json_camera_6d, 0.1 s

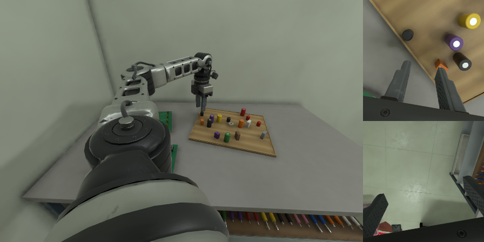R 358 125 -131, 0 83 55, -31 -52 79, 110. L 93 -70 689, 4 82 57, 41 50 -76, 36. Base. Head 72 33. Camera 407, 0 -84 -55
{"right": {"position": [0.358, 0.125, -0.131], "rotation": [-0.951, 0.171, -0.259, -0.310, -0.523, 0.794], "gripper": 0.110}, "left": {"position": [0.093, -0.070, 0.689], "rotation": [0.909, -0.265, 0.322, 0.415, 0.502, -0.759], "gripper": 0.036}, "base": [0.000, 0.000, 0.000], "head": [1.256, 0.582]}

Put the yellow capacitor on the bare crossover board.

{"right": {"position": [0.358, 0.125, -0.131], "rotation": [-0.951, 0.171, -0.259, -0.310, -0.523, 0.794], "gripper": 0.110}, "left": {"position": [0.151, -0.062, 0.681], "rotation": [0.924, -0.226, 0.309, 0.382, 0.512, -0.769], "gripper": 0.036}, "base": [0.000, 0.000, 0.000], "head": [1.255, 0.583]}
